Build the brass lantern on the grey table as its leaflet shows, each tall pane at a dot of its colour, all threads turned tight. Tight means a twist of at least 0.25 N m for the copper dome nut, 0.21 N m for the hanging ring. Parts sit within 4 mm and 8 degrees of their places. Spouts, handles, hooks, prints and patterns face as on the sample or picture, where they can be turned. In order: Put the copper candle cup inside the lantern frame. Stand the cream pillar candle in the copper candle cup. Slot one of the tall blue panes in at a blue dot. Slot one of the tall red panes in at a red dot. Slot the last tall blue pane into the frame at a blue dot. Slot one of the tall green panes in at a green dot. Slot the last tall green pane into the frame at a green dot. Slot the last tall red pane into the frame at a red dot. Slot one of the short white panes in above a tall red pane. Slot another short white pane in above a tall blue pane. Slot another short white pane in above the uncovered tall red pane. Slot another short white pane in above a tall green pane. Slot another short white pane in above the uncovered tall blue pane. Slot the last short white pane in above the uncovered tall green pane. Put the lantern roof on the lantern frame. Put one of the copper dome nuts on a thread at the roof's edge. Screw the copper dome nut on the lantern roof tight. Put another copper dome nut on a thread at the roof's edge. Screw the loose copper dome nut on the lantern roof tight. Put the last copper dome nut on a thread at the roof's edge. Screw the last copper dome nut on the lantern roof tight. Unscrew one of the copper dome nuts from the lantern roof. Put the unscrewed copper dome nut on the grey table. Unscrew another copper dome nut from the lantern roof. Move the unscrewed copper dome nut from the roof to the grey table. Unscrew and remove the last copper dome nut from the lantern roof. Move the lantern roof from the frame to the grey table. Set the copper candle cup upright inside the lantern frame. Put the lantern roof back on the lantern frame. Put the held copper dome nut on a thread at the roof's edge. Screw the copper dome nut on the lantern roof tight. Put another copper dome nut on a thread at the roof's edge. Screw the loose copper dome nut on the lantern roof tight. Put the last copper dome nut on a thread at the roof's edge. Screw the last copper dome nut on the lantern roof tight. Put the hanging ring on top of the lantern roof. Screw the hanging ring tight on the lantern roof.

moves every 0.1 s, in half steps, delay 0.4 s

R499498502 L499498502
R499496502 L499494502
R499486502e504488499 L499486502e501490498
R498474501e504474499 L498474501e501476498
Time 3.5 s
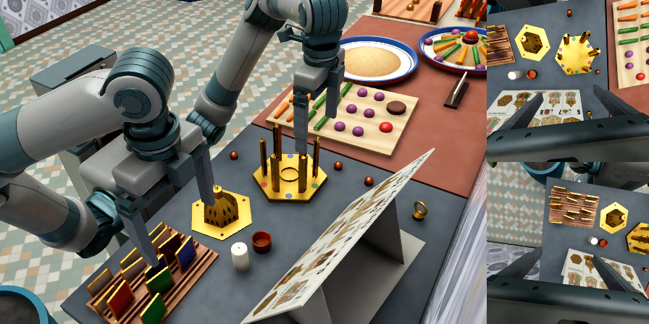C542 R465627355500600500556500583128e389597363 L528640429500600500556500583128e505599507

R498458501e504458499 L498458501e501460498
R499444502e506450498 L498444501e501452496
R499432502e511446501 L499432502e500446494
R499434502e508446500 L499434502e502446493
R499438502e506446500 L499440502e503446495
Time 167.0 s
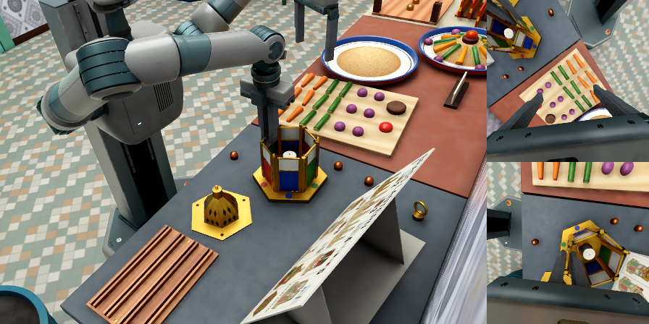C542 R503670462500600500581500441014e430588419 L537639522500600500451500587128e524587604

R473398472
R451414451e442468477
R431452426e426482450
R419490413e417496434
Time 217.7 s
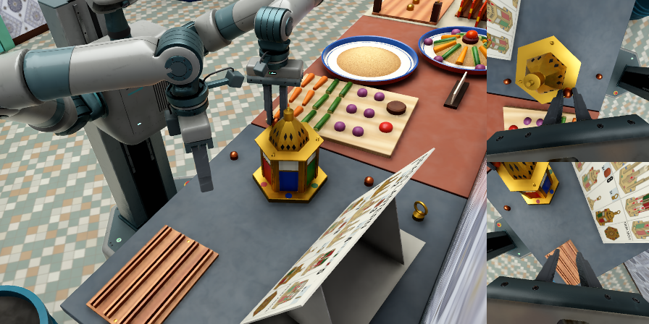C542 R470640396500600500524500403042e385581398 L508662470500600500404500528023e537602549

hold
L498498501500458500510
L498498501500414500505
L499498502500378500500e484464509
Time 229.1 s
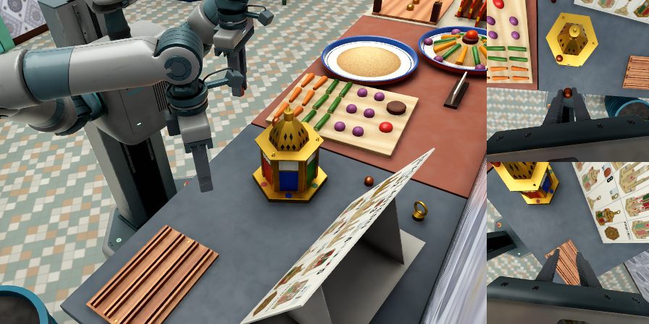C542 R469640396500600500524500403042e385581398 L487638474499600500467500406022e517573554

L581504463499452498500
L583506462499452498500
L581506463499452498500
L581506463499452498500
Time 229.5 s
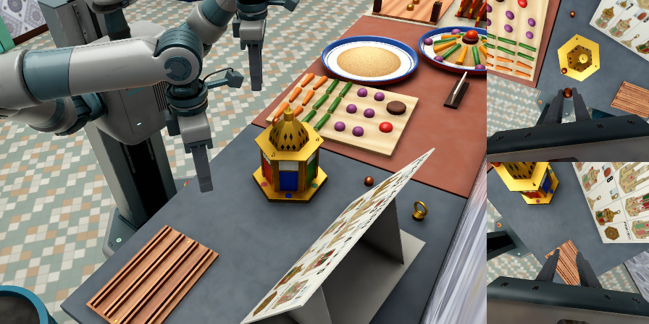C542 R469640396500600500524500403042e385581398 L498633468499600500494500400022e514570552

L577508464499454498500
L572512467499454498500
L565514471499454498500
L557522474499454498500
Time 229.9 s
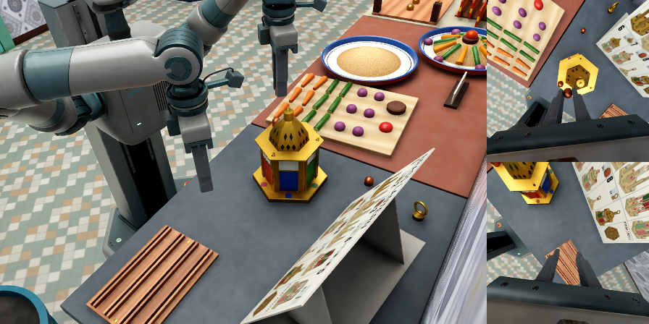C542 R469640396500600500524500403042e385581398 L514634461499600501525501403022e515573546

L553536475499464498500
L552550477498476499500
L539556483
L524552491e516524483
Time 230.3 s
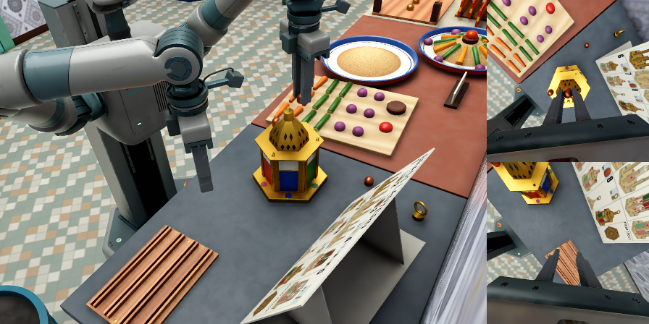C542 R470640396500600500524500403042e385581398 L524636456499600501547501412022e516575541

L510534497e507514490
L502518501500500500500
hold
hold
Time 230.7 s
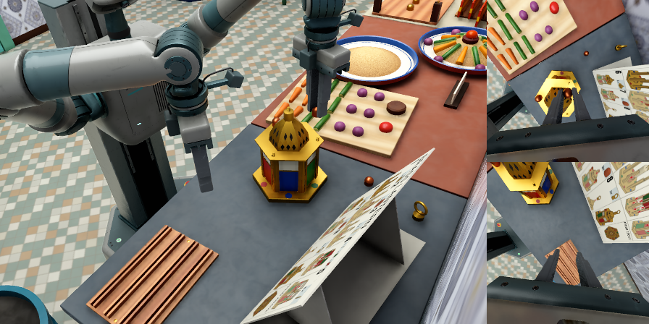C542 R470640396500600500524500403042e385581398 L532644452500600500558500419022e518579537

L499498502
hold
L499504502
L497518503
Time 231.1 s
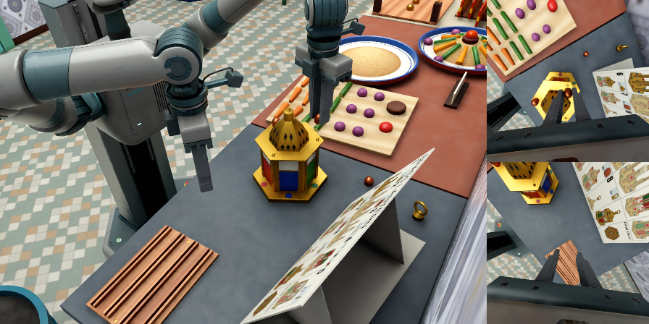C542 R469640396500600500524500403042e384581398 L533648452500600500559500419022e519581536

L499538502
L499554502
L499556502
L499548502
L499534502
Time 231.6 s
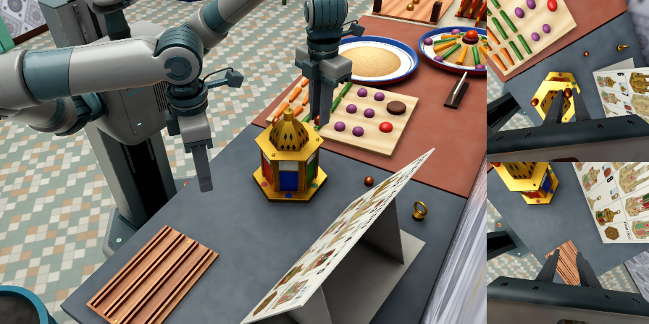C542 R469640396500600500524500403042e385581398 L533649452500600500559500419022e519581536

L499522502
L499514502
hold
hold
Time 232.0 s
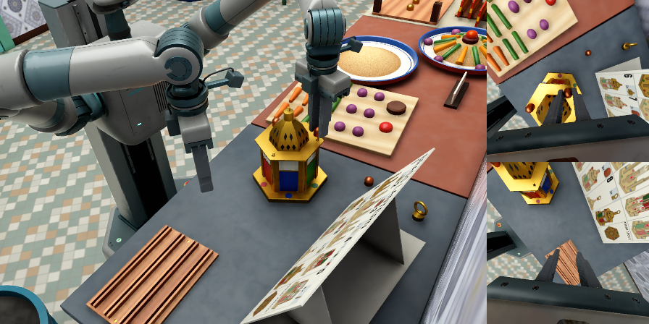C542 R470640396500600500524500403042e385581398 L533658452500600500559500419022e521584536

hold
hold
L499502502499500498504
L499504502
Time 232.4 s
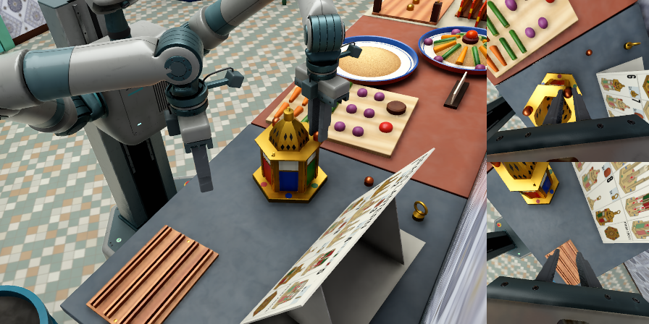C542 R469640396500600500524500403042e385581398 L533661452500600500559500419022e522585536

hold
L499502502500508500500
L499502502500540500500
L499502502500580500500
L499502502500610500500
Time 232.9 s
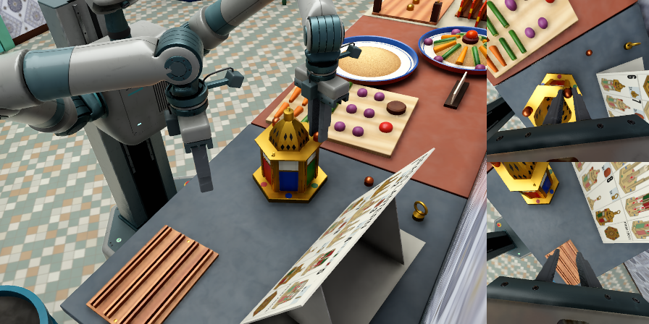C542 R469640396500600500524500403042e385581398 L533661452500600500559500419022e522585536

L499502502500624500500e527536499
L499502502500626500500
L499502502500628500500
L499502502500628500500
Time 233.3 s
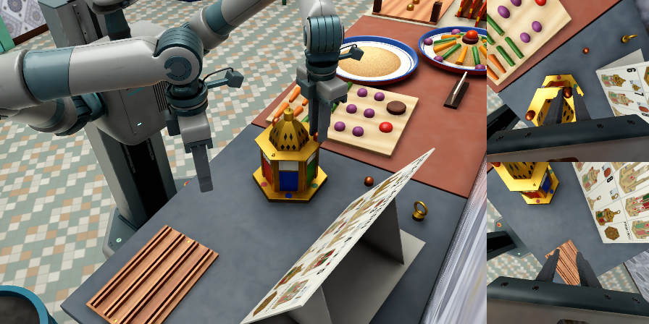C542 R469640396500600500524500403042e385581398 L533661452500600500543500410022e524586537

L499502502500614500500
L499502502500546500500
L499502502500464500510e494494493
L499502502500400500506
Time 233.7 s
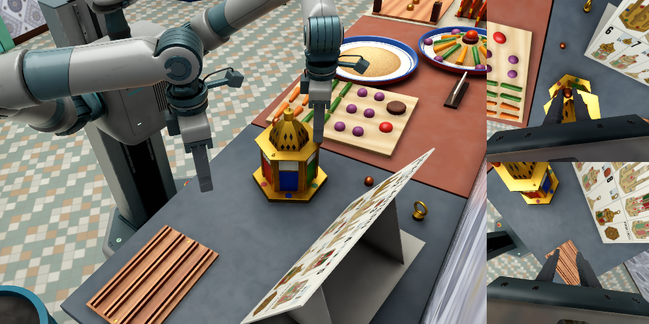C542 R469640396500600500524500403042e384581398 L533661452500600500475500403022e528591537

L499500502500372500500
L498496501500366500500
L498496501500364500500e472466489
L498498501500364500500
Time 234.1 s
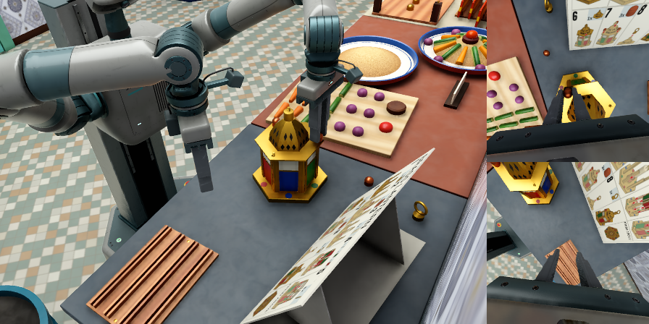C542 R469640396500600500524500403042e384581398 L533662452500600500449500414032e529593537

L499498502500378500500
L499498502500452500500
L499498502500540500488
L501498502500608500500
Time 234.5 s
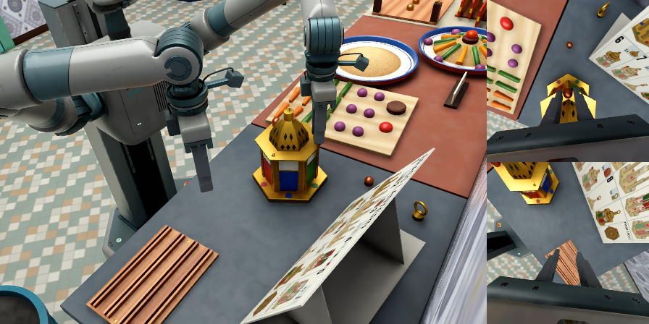C542 R469640396500600500524500403042e384581398 L533662452500600500512500401028e526589537

L501500504500638500500e527538501
L501500502498646501500
L501500502498648501500
L501500502500648500500
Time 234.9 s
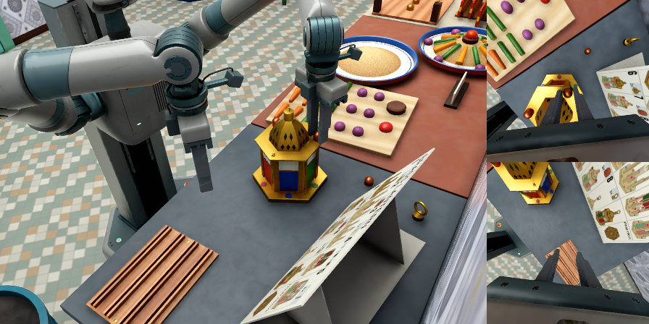C542 R469640396500600500524500403042e385581398 L532662452500600500542500409023e525588536

L501500502500632500500
L501498502498554501500
L500498500500464500510e495494495
L500498500500394500505
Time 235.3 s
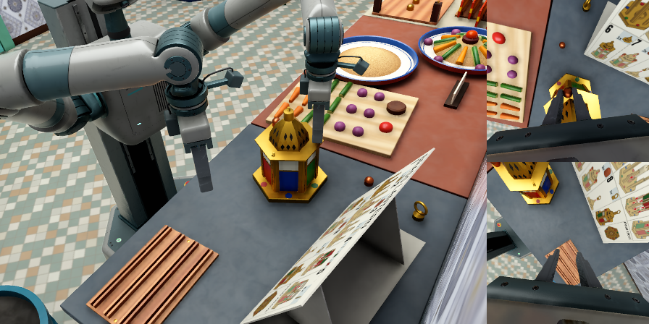C542 R469640396500600500524500403042e385581398 L532662452500600500462500407023e529593537

L500498500500364500500
L501498502500356500500e474464495
L499498502500354500500
L499498502500354500500
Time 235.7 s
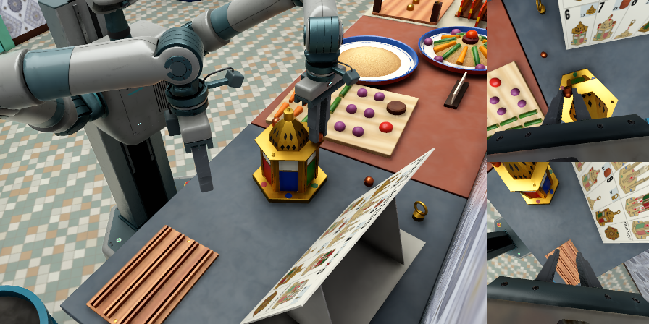C542 R470640396500600500524500403042e385581398 L533662452500600500441500419033e529594537

L499498502499368498500
L499498502499446498500
L499498502500536500488
L499498502500606500500
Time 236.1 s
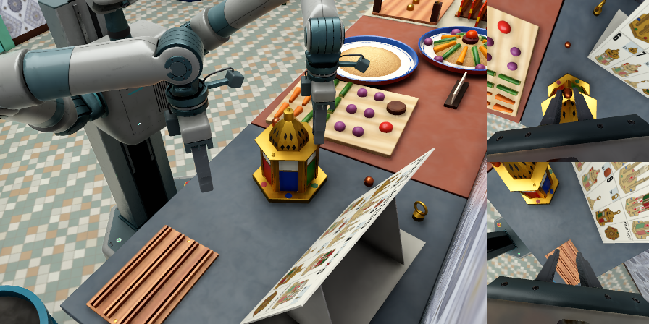C542 R469640396500600500524500403042e384581398 L533662452500600500518500402028e525588536

L501500502500636500500e529540500
L501498502498644501500
L499498502500646500500
L499498502500648500500
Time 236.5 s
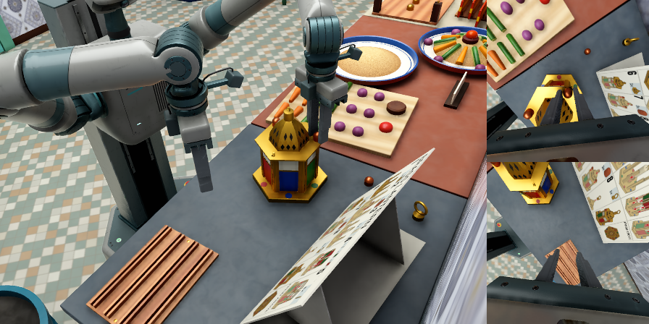C542 R469640396500600500524500403042e385581398 L532662452500600500541500409028e525588536

L499498502498632501500
L499498502498554501500e507516496
L499498502500464500510
L499498502500394500505
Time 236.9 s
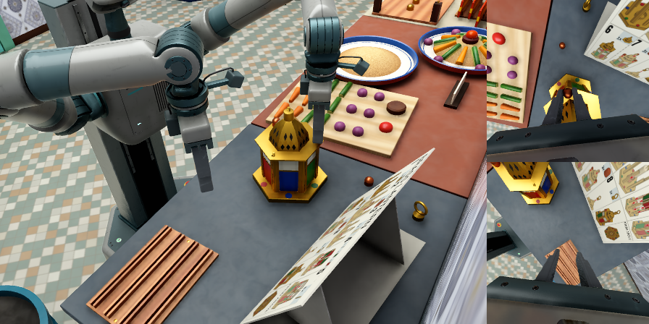C542 R470640396500600500524500403042e384581398 L533662452500600500472500404023e528592537

L498498501500364500500
L500498500498354501500e475466492
L499498502500352500500
L499496502500352500500
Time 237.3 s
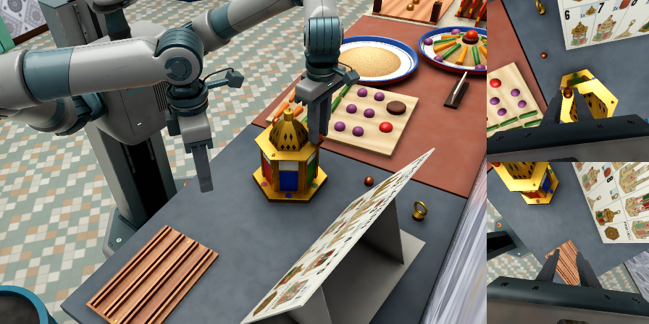C542 R469640396500600500524500403042e384581398 L533662452501600500435500424033e530595537

L499498502500368500500
L499498502500444500500
L499498502500530500488
L499498502500600500500e521528500
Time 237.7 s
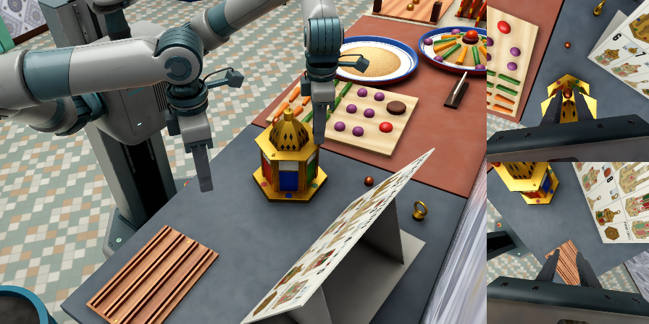C542 R470640396500600500524500403042e385581398 L533662452500600500508500400028e526590537

L499498502500628500500
L499498502498636501500
L499498502500636500500
L499498502500636500500
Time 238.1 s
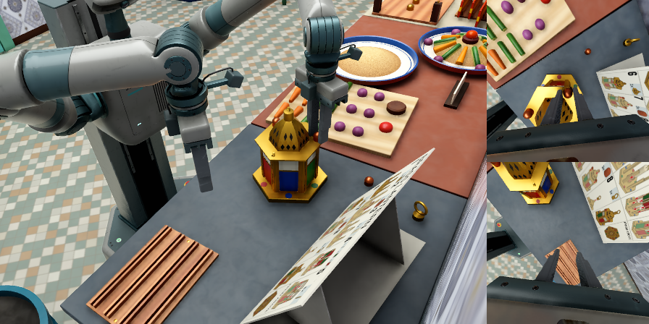C542 R469640396500600500524500403042e385581398 L533662452500600500544500410022e525588536

L499498502500630500500e522536496
L499498502500594500500
hold
hold
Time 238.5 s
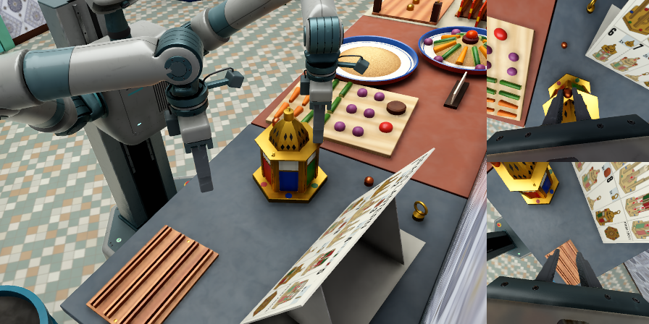C542 R470640396500600500524500403042e384581398 L533662452500600500478500402022e528592537

hold
hold
hold
L498498501500458500510
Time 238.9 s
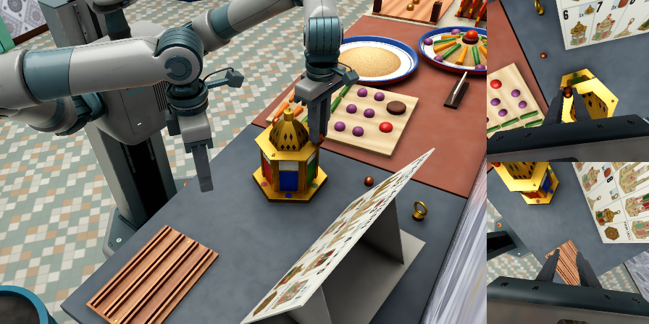C542 R470640396500600500524500403042e384581398 L533662452500600500427500432022e531596537

L498498501500414500505
L499498502500378500500e479472493
L499498502500366500500
L501498502500364500500
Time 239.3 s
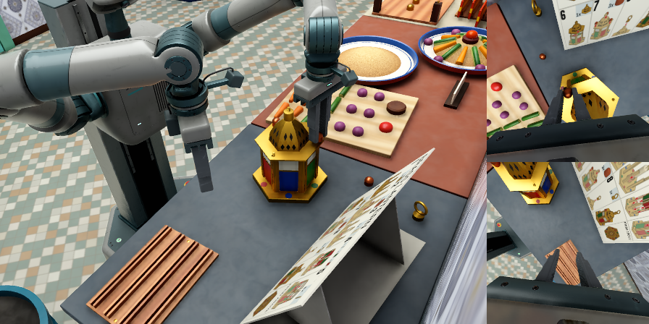C542 R469640396500600500524500403042e384581398 L533662452500600500429500429031e531596537

L501498502500364500500
L501498502500364500500e473466491
L499498502500378500500
L499496502500452500500
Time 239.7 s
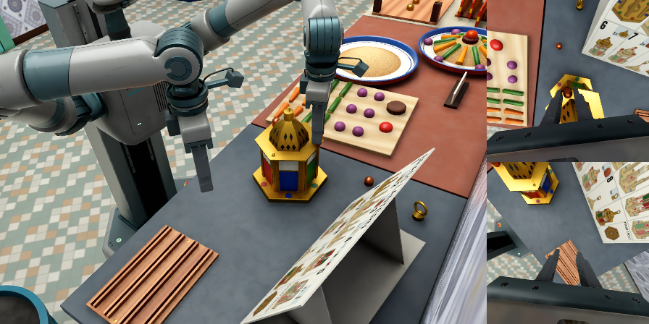C542 R469640396500600500524500403042e385581398 L533662452500600500493500400027e527591537

L499498502500540500488
L499498502500608500500
L499500502500638500500
L499500502498646501500
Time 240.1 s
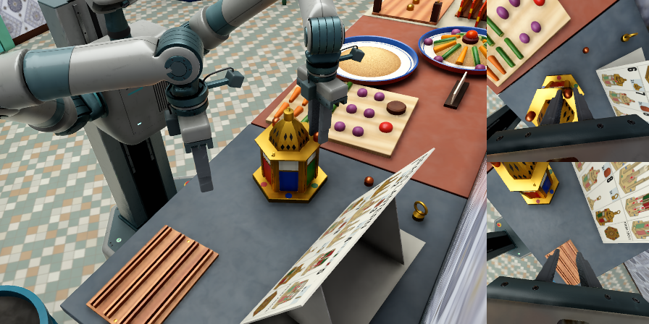C542 R469640396500600500524500403042e385581398 L533662452500600500556500417027e523585536

L501500502498648501500e527542501
L501500502498648501500
L501500502498632501500
L501500502498554501500
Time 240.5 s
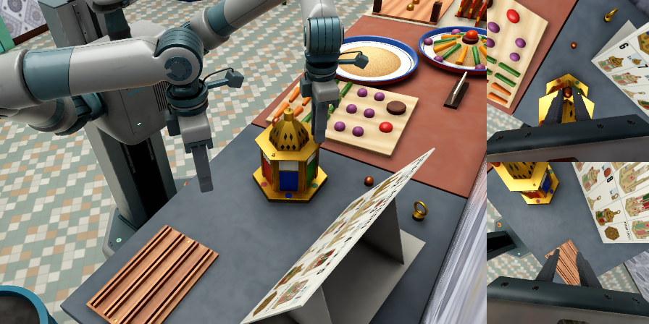C542 R470640396500600500524500403042e385581398 L533662452500600501504501400022e526589536

L498500501498464501510
L498500501500394500506e484478494
L498498501500364500500
L499496502500354500500
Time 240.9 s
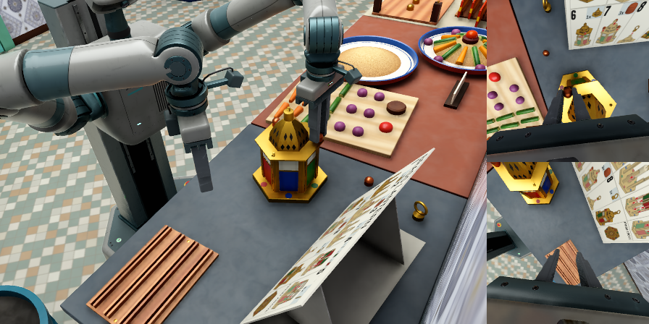C542 R469640396500600500524500403042e384581398 L533662452500600500429500429022e531596537

L499496502498354501500e471462494
L499498502500354500500
L501498502500368500500
L501498502500446500500
